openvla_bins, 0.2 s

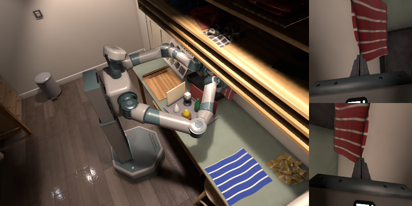R 582 -134 1400, 81 1 58, 38 -77 -52, 2. L 493 -266 1529, 82 2 58, -38 76 52, 2. Base. Camera 1318, -11 -65 -75

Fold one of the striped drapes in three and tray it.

128 128 128 128 128 128 0 128 128 128 128 128 128 0 124 173 128
